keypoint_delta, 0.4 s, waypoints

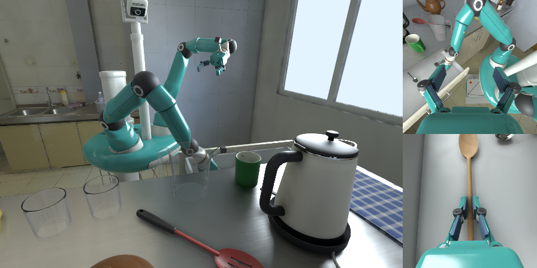R 105 507 759, 64 75 16, 25 0 -97, 11. L 28 55 973, -52 51 -68, -83 -12 54, 96. Camera 525, 0 36 93, 100 -1 0

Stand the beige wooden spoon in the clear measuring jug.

R475356483495513460492505482 L501500500
